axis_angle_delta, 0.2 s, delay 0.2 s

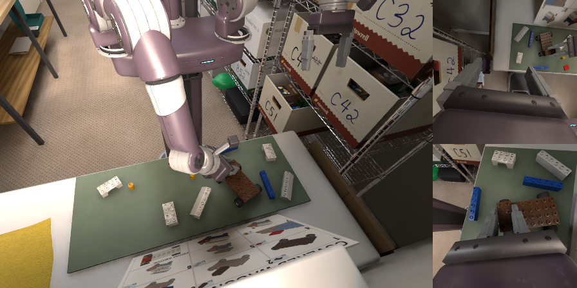R 441 65 67, -22 63 -75, 94 34 0, 30. L 352 338 328, 42 -3 -91, -10 -99 -2, 94. Base. Camera 772 -114 645, -58 22 -79, 30 95 5

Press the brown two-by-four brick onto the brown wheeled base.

right position: -0.2 0.0 -1.1; rotation: -0.99 0.12 0.00 0.6; gripper: 2.0
left position: 0.1 0.0 0.0
base: 0.0 0.0 0.0
